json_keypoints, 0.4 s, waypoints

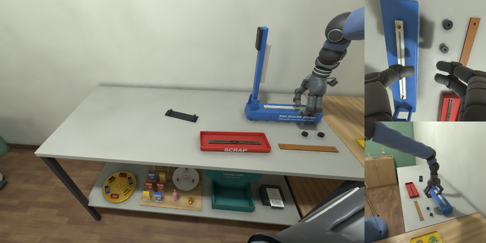R 483 -820 105, 1 0 -100, -87 49 -1, 42, tips 0 -33 159, 15 32 161, -15 31 161. Camera 130 -46 591, 69 -32 -65, -42 -91 -1
{"arm": {"points": [482.4, -819.1, 224.6, 510.3, -834.9, 104.8, 456.3, -804.1, 104.3], "thumb": [0.0, -33.1, 158.8], "index": [15.2, 31.8, 160.6], "middle": [-15.2, 31.4, 160.5]}}

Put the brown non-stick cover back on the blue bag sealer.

{"arm": {"points": [361.7, -764.4, 212.0, 389.3, -779.6, 92.1, 335.2, -748.8, 91.9], "thumb": [0.0, -33.4, 158.8], "index": [15.2, 32.0, 160.5], "middle": [-15.2, 31.6, 160.4]}}
